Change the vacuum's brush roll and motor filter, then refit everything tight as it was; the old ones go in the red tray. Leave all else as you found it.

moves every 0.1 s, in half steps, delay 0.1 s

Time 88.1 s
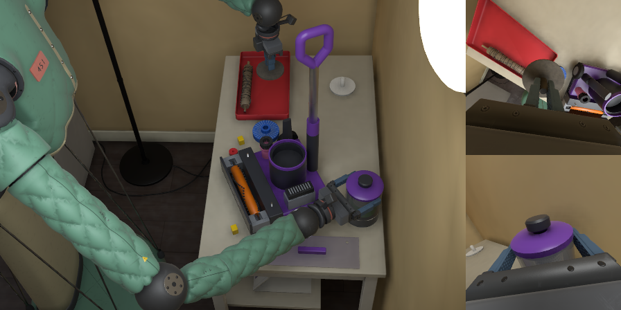C551 R566878524587499550550501413100e433821422 L503858631500600499534499406014e402790707

L500618502e507546471
L498618498e508546467
L498608496502500498500e508548465
L496602496e508546465
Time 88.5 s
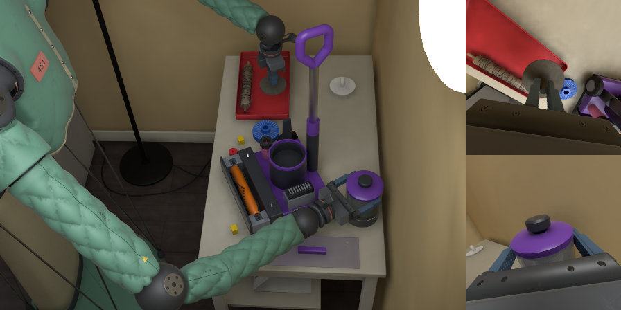C551 R566878524587499550550501413100e433821422 L503884633500600500534500406014e402799702

L498574496
L498548498
L498538496
L498528498
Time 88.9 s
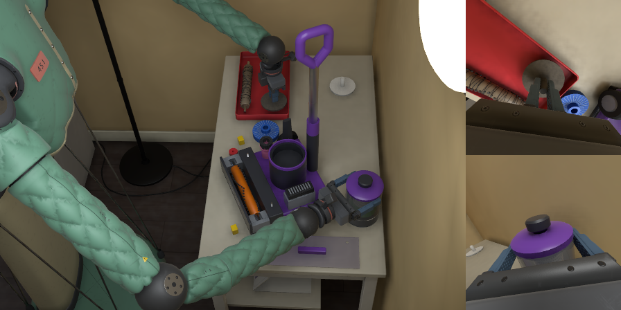C551 R566878524587499550550501413100e433821422 L503900633500600500533500406014e402805698

L498512500
L498502498
hold
hold
L500498498500500500522
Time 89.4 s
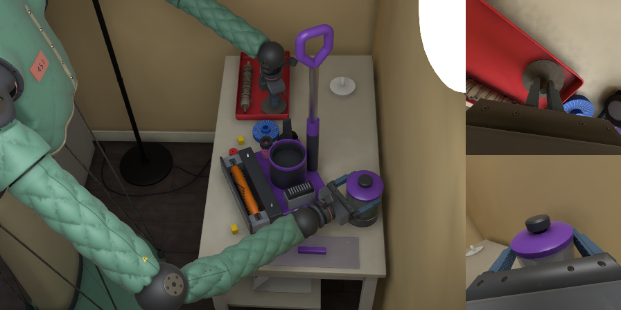C551 R566878524587499550550501413100e433821422 L503903633500600500533500406014e402806697

hold
hold
hold
hold
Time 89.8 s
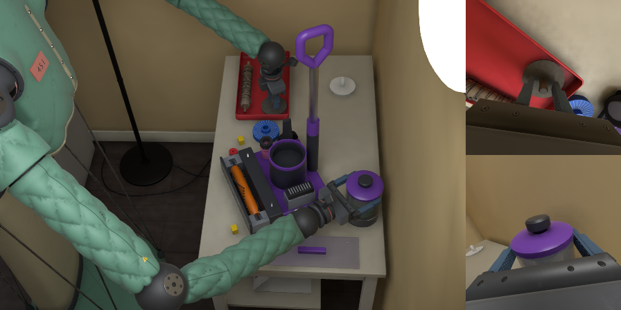C551 R566878524587499550550501413100e433821422 L503903633500600500533500406036e402806697

hold
L498486498
L500466500
L523454505
L558456515
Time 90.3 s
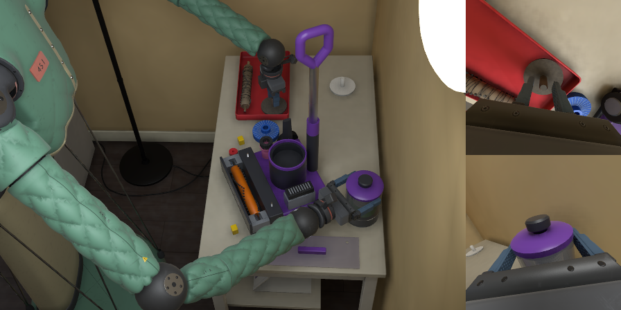C551 R566878524587499550550501413100e433821422 L505898633500600500533500406036e403804698

L586468526
L602480530
L608488532e576502447
L606490530e580498442
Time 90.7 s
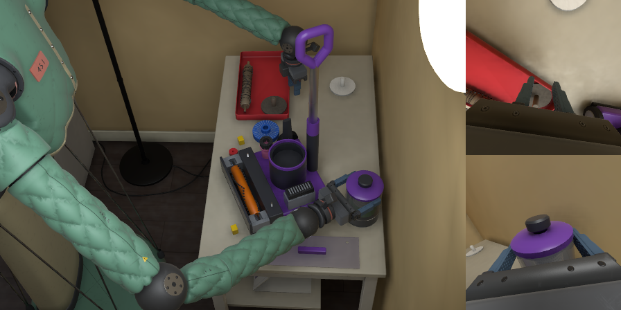C551 R566878524587499550550501413100e433821422 L527894640500600499533500406036e416804690

L606488532
L609488534
L604490532
L598490531
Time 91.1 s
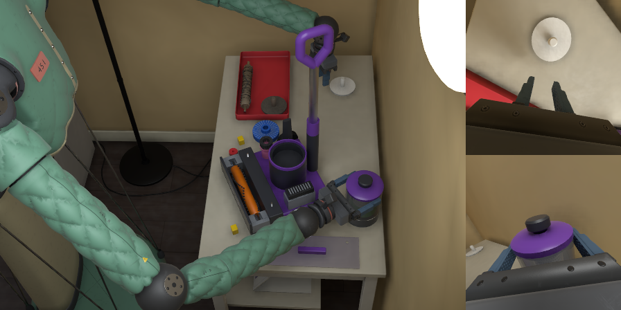C551 R566878524587499550550501413100e433821422 L551892647499600499533499406036e432802677

L579496523
L546510513
L521514506
L504506504
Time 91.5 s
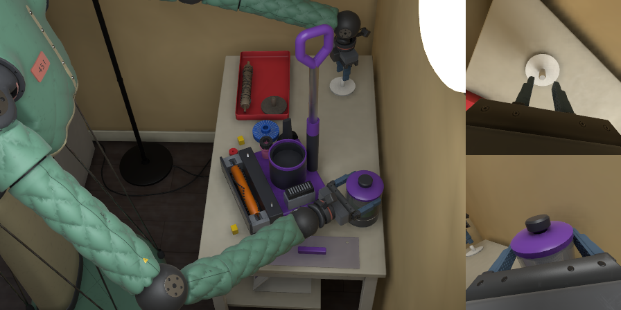C551 R566878524587499550550501413100e433821421 L563894651499600499533500406036e442801666

hold
hold
hold
hold
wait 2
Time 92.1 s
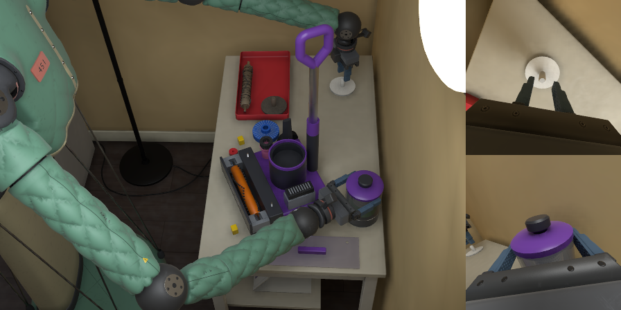C551 R566878524587499550550501413100e433821421 L564894651500600500533500406036e442801666

hold
hold
L498496496
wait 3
L496516500
L494538501
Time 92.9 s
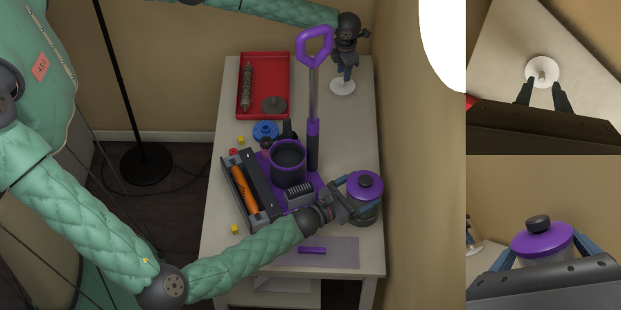C551 R566878524587499550550501413100e433821422 L563896651500600500533500406036e443802665

L494544501
L498536498
L498518498
hold
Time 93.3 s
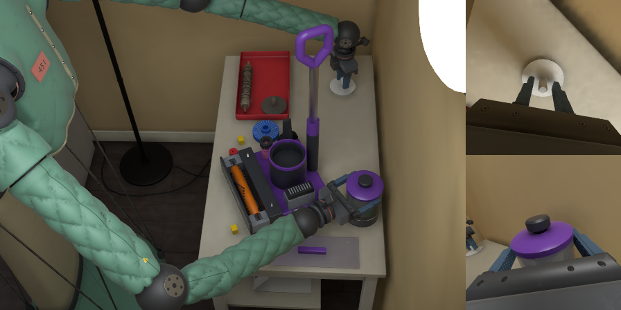C551 R566878524587499550550501413100e433821421 L563904651500600500533500406036e444804660

hold
L496496498500500500464
hold
hold
hold
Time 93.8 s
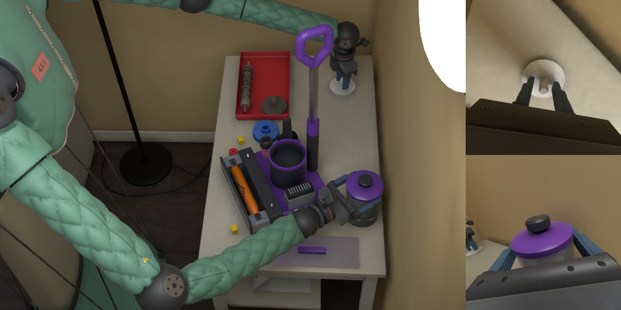C551 R566878524587499550550501413100e433821421 L563904652500600500533500406026e444804661

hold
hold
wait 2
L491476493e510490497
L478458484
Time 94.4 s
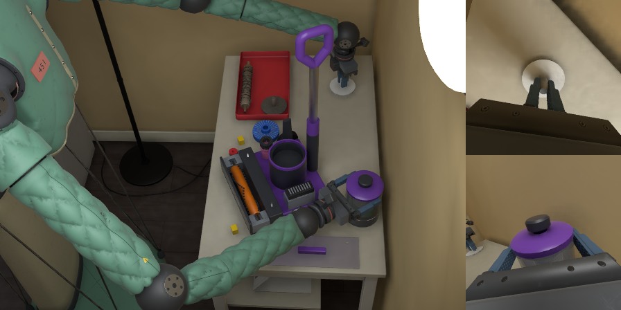C551 R566878524587499550550501413100e433821421 L563904651500600500533500406015e443804662

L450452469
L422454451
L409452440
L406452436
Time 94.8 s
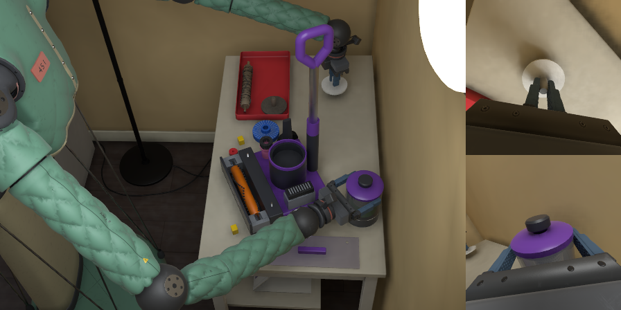C551 R566878524587499550550501413100e433821421 L550894644500600500533500406016e430804678

L404454437e457496543
L402452435
L404452437
L402452437
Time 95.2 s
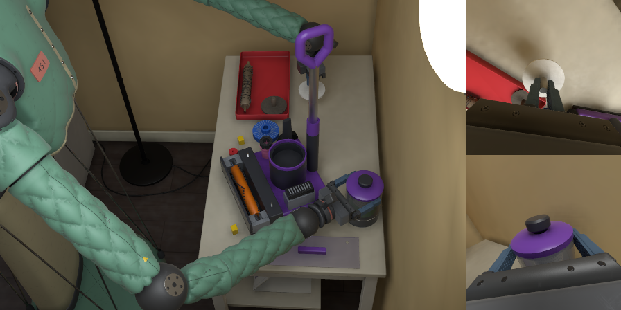C551 R566878524587499550550501413100e433821422 L530884630501600500533500406014e418802689

L404452437
L404454437
L402452435e478494519
L402452435
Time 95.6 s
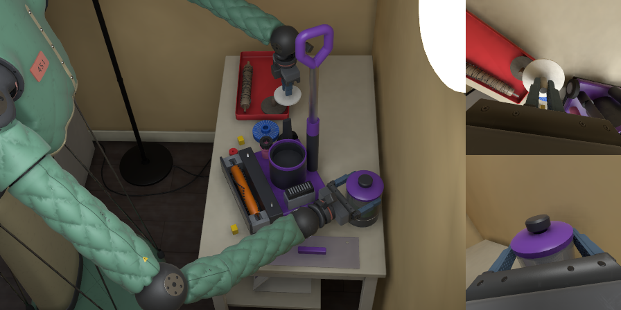C551 R566878524587499550550501413100e433821422 L509875617501600500533500406014e410801696

L404452437
L406452432
L417454423
L440458412
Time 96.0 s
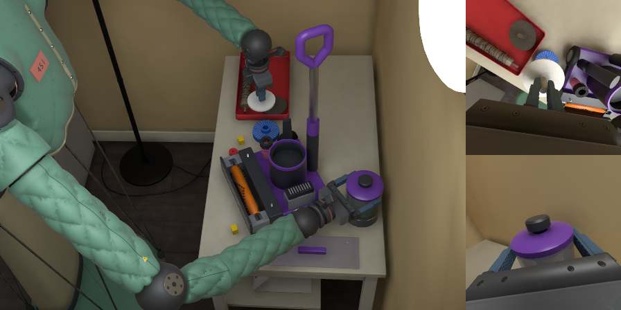C551 R566878524587499550550501413100e433821422 L491866604500600500533500406014e407801698

L487470401e554534441
L534482395e577538419
L561492396e584536404
L571494399e581530400
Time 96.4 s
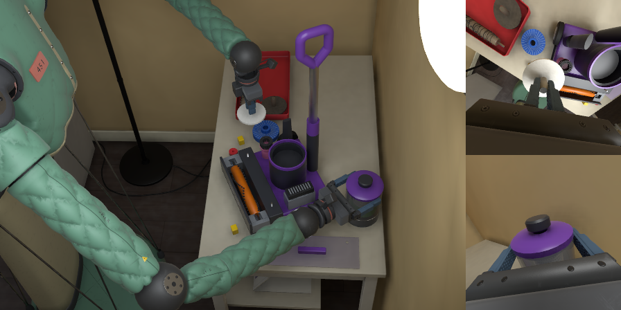C551 R566878524587499550550501413100e433821422 L489859581500600500533500406014e420809682

L571496403e577524401
L570498405e575518399
L561498419
L551500434
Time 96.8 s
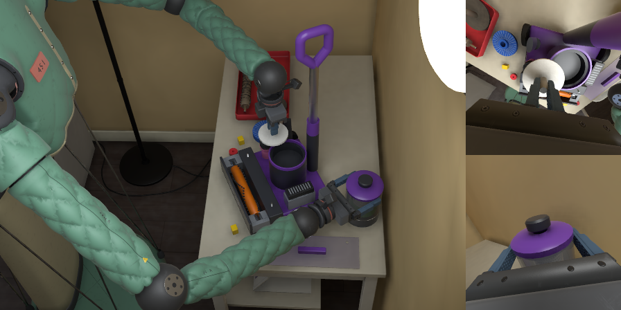C551 R566878524587499550550501413100e433821422 L505860560499600500533500406014e435813662

L529516458
L512530483
L502536498
L498530500
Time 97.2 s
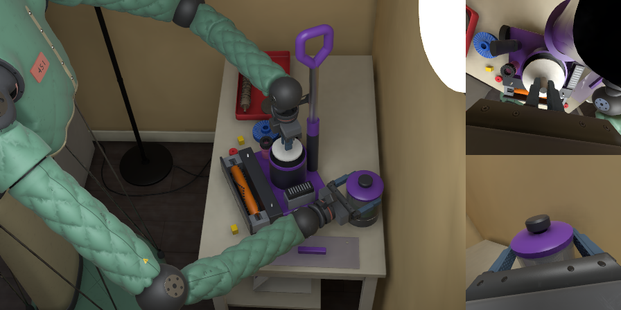C551 R566878524587499550550501413100e433821422 L511864553500600500534500406014e438815655

L498518500
hold
hold
hold
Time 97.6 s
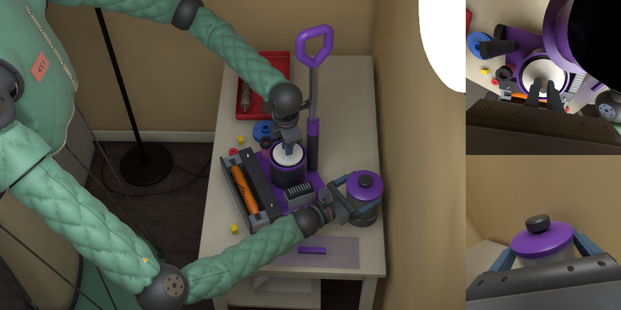C551 R566877524587499550550501413100e433821422 L511868552500600500533500406014e437816655

hold
L498498502
hold
hold
hold
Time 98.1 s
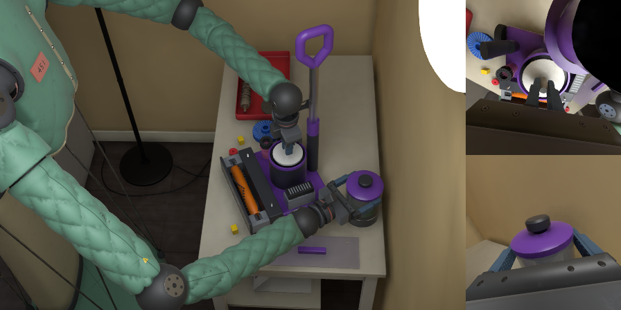C551 R566878524587499550550501413100e433821422 L511868553500600500533500406014e437816655

L498500498
L496502498
L496506500
L498508500
L498508500
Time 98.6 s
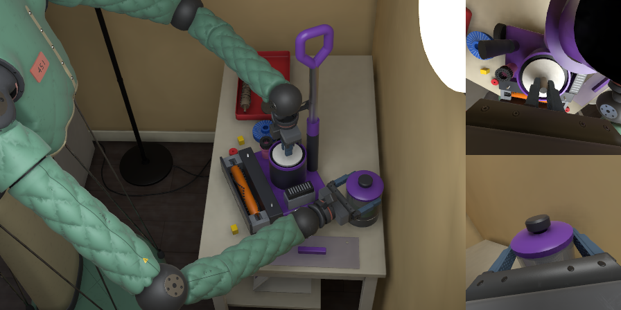C551 R566878524587499550550501413100e433821422 L511869553500600500533500406014e436816655

L498508498
L498510500
L498512500
L498514500
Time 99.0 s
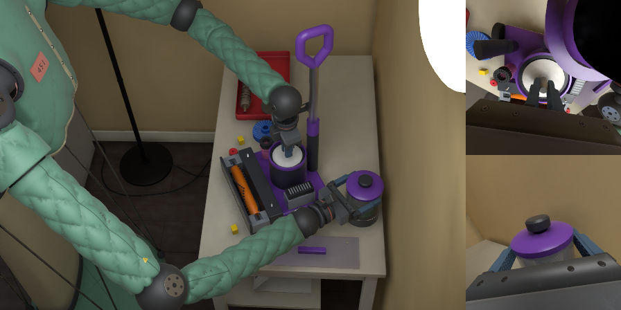C551 R566878524587499550550501413100e433821422 L511871553500600500533500406014e436817655

L498516500
L498516500
L498516500
L498514500
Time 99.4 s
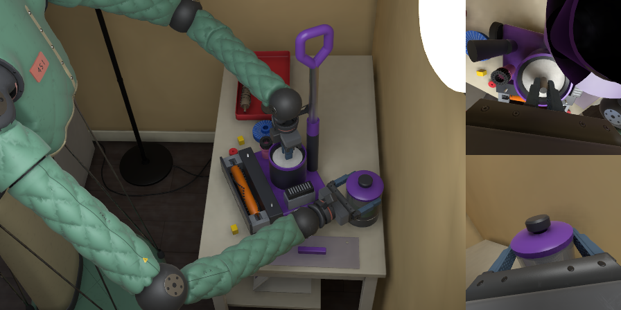C551 R566878524587499550550501413100e433821422 L511873553500600500533500406014e436818654

L498514500
L498514500
L498516500
L498514500
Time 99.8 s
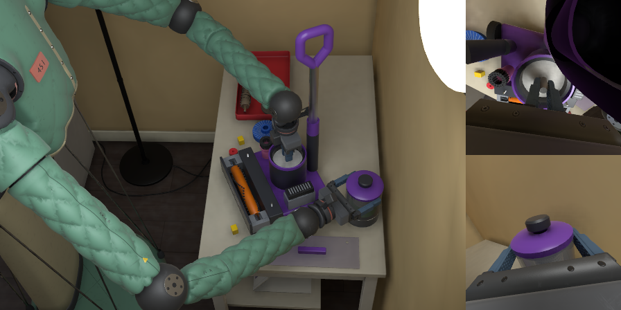C551 R566878524587499550550501413100e433821422 L511876553500600500533500406014e435819654

hold
hold
L498504500500500500510e507496495
L498500500500500500522
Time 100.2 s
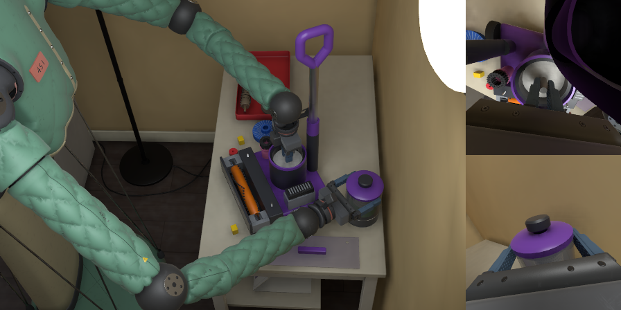C551 R566878524587499550550501413100e433821422 L511876553500600500533500406014e436818654

L498498500
hold
hold
L498492500
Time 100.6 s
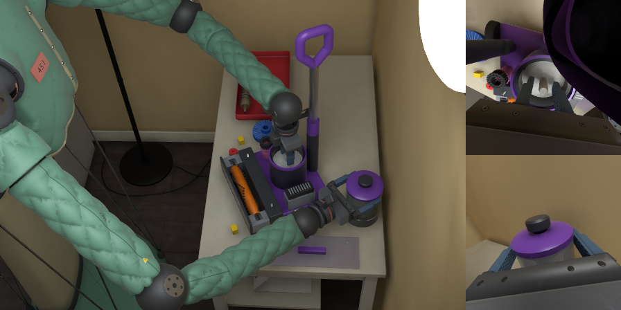C551 R566878524587499550550501413100e433821422 L511877552500600500533500406036e436818654

L498474500
L496452502
L487424512
L475410527500500500514
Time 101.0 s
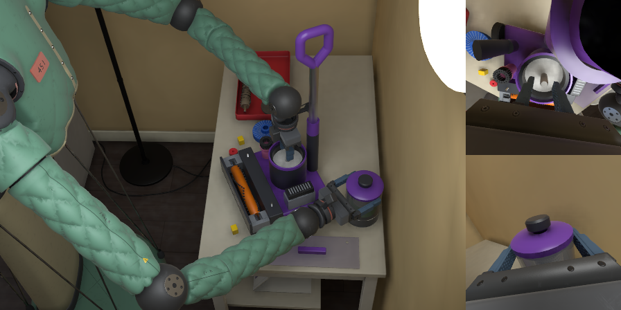C551 R566878524587499550550501413100e433821422 L510867554500600500533500406036e436815657

L450434556
L429476583e453482582
L429510597
L443532597
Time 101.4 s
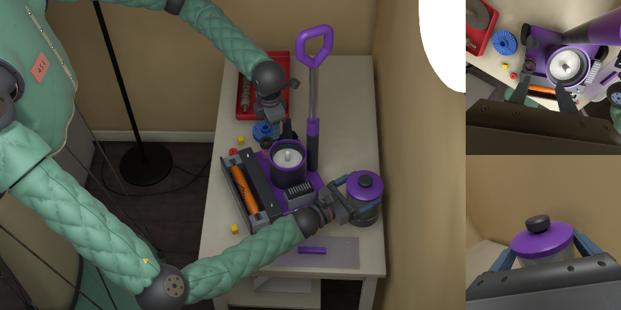C551 R566878524587499550550501413100e433821422 L497859569501600500533500406050e426811674

L465560595
L486580588
L501590582
L507592578e469500524
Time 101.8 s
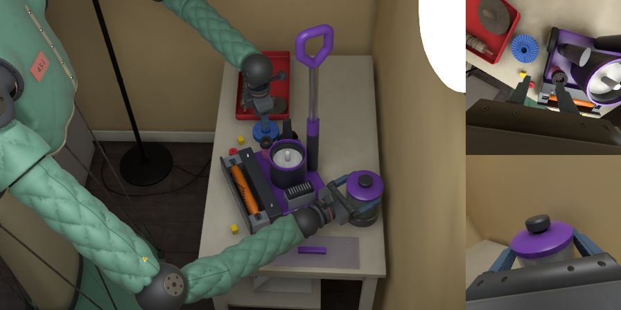C551 R566878524587499550550501413100e433821422 L493876589500600500533500406050e413810686

L508588572e476500517
L508580566
L505564546
L502542520
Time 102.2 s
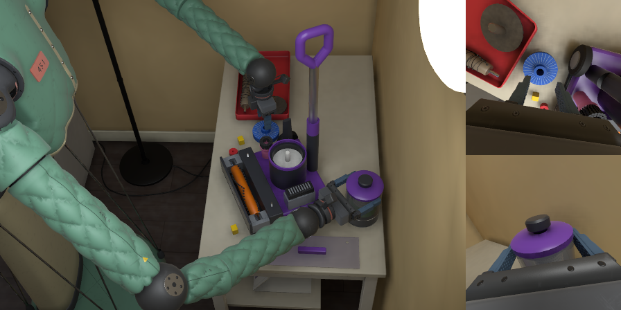C551 R566878524587499550550501413100e433821422 L495894603500600500533500406050e407811690

L498520504
hold
hold
hold
hold
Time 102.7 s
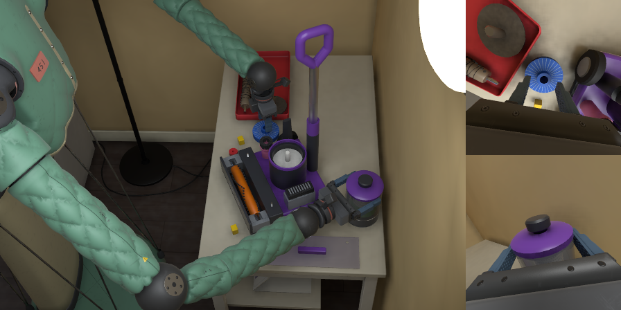C551 R566878524587499550550501413100e433821422 L495897604500600500533500406050e407811690

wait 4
L500496496
hold
hold
hold
L500510496
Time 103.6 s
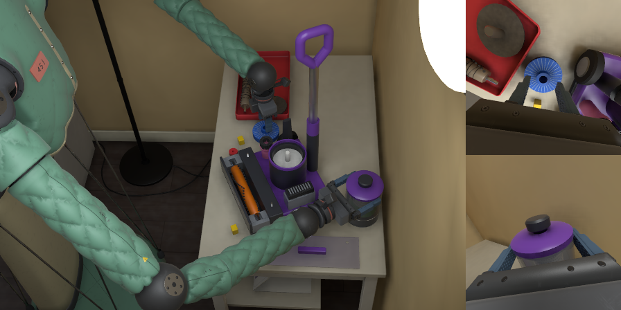C551 R566878524587499550550501413100e433821422 L496897604500600500533500406050e407811689

L500524496
L498528496
L498522498
L498514498
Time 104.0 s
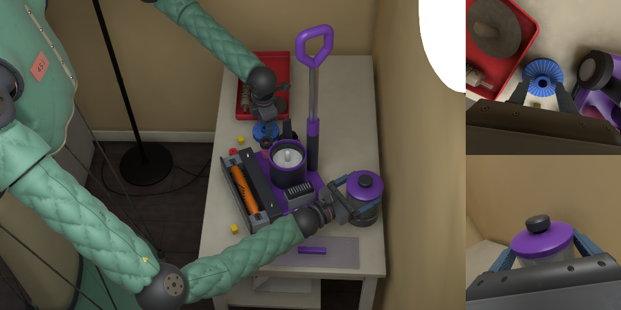C551 R566878524587499550550501413100e433821422 L495903604500600500533500406050e407814687

hold
hold
L500496498500500500460
L500496498500500500460
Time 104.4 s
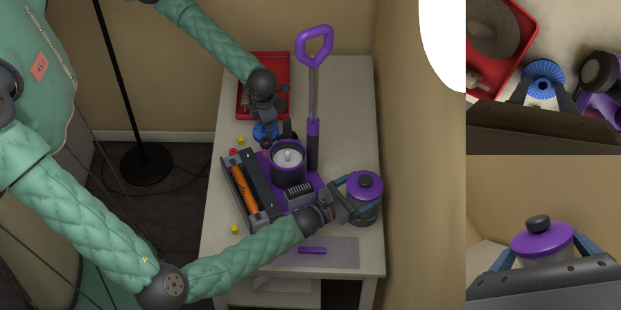C551 R566878524587499550550501413100e433821422 L496903604500600500533500406049e407814687

L498498498500500500460
L498498498500500500470
hold
hold
L500476498
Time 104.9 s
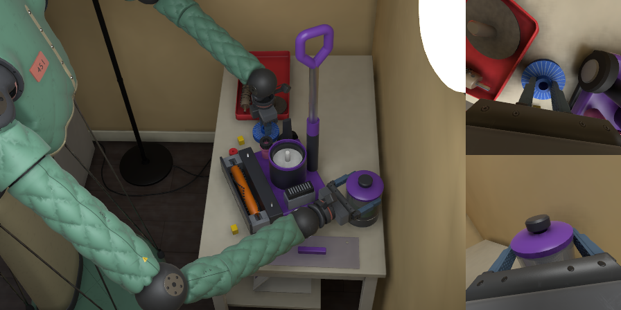C551 R566878524587499550550501413100e433821422 L496903603500600500533500406030e407814687

L500450498
L500416498e514472517
L498392500e517462522
L498380500e517462522
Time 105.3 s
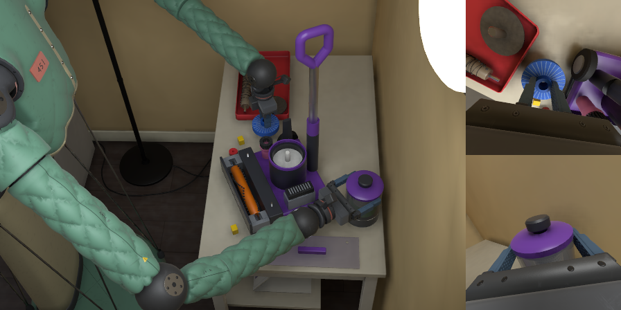C551 R566878524587499550550501413100e433821422 L496887603500600500533500406030e408808692

L498378496e518464518
L496380484
L494390466
L488426429
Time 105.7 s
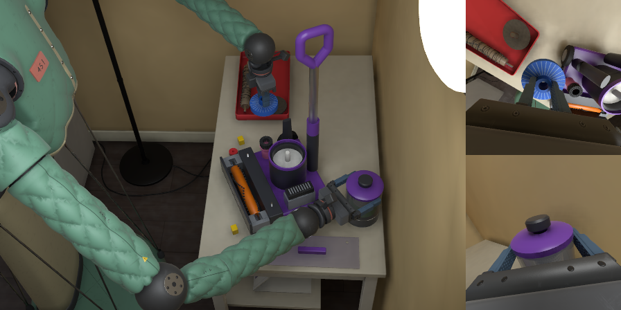C551 R566878524587499550550501413100e433821422 L495864601500600500533500406030e410802695

L486464395
L496490378e563542418
L512500380e566538410
L535506387e569534401
